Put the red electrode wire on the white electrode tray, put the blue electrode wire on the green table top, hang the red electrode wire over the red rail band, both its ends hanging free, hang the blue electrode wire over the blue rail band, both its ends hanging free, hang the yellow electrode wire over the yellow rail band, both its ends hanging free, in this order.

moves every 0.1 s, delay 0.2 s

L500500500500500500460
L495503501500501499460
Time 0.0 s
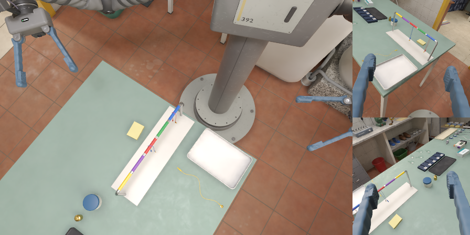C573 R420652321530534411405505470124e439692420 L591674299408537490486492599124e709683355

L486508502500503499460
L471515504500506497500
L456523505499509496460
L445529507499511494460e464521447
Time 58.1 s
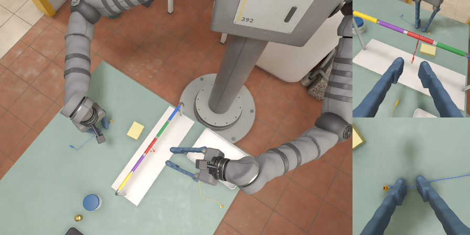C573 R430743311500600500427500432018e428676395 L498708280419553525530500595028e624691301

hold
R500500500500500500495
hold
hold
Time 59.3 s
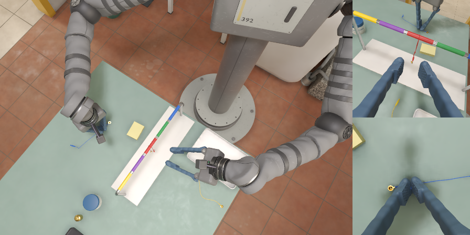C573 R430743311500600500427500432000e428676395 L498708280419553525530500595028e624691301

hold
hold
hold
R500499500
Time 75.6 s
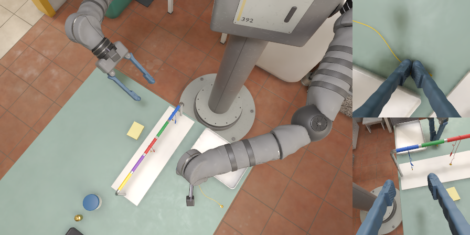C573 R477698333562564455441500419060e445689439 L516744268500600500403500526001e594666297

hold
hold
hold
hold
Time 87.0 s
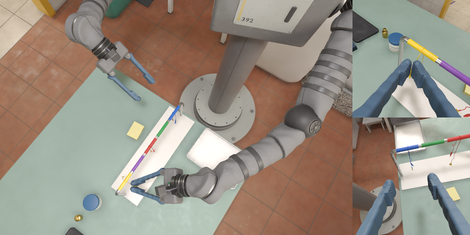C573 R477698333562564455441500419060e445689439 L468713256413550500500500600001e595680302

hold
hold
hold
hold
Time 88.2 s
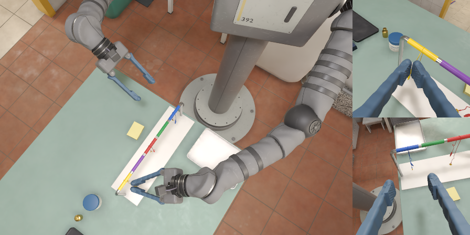C573 R477698333562564455441500419060e445689439 L468713257413550500500500600001e595680302

hold
L500500500500500500527
hold
hold
hold
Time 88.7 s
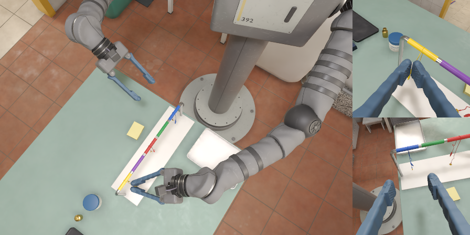C573 R477698333562564455441500419060e445689439 L468713256413550500500500600001e595680302

hold
hold
hold
hold
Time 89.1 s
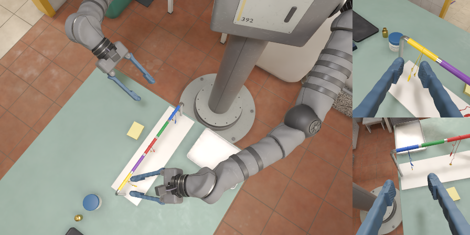C573 R477698333562564455441500419060e445689439 L468713256413550500500500600028e595680302

L504498500
L513495499
L525488496500500500532
L537479491e539504487
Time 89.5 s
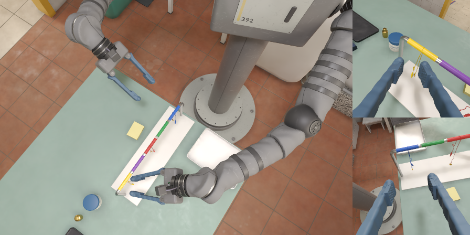C573 R477698333562564455441500419060e445689439 L469713257413550500500500600028e595680302

L545471486
L549467483
L546468483
L537474486
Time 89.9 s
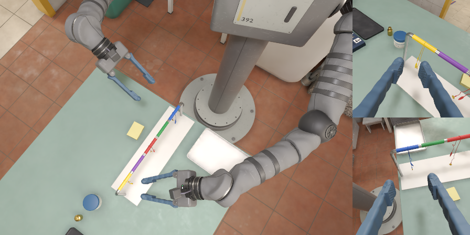C573 R477698333562564455441500419060e445689439 L480707254413550499499500600035e606681298

L526482490
hold
L506495498
hold
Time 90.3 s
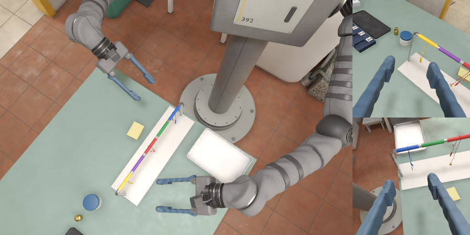C573 R477698333562564455441500419060e445689439 L491699250413550500500500600060e617678294

hold
hold
hold
hold
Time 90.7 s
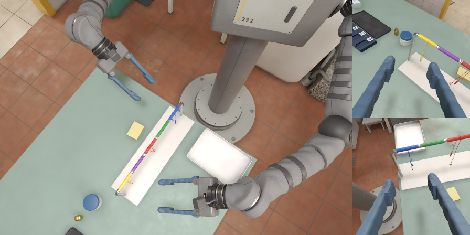C573 R477698333562564455441500419060e445689439 L492698249413550500500500600060e618678294

hold
hold
hold
hold
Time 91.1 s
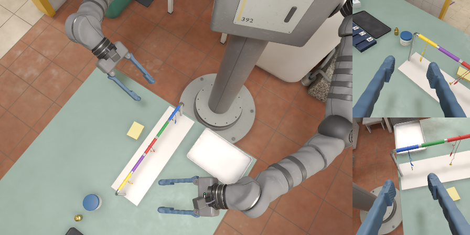C573 R477698333562564455441500419060e445689439 L492698249413550500500500600060e618678294

hold
hold
hold
hold
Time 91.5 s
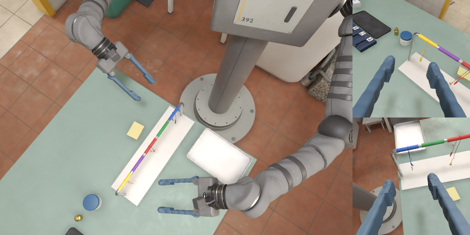C573 R477698333562564455441500419060e445689439 L492698249413550500500500600060e618678294

hold
hold
hold
hold
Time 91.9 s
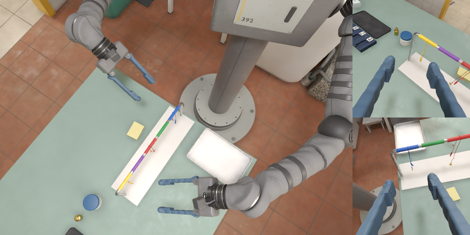C573 R477698333562564455441500419060e445689439 L492698249413550500500500600060e618678294

done
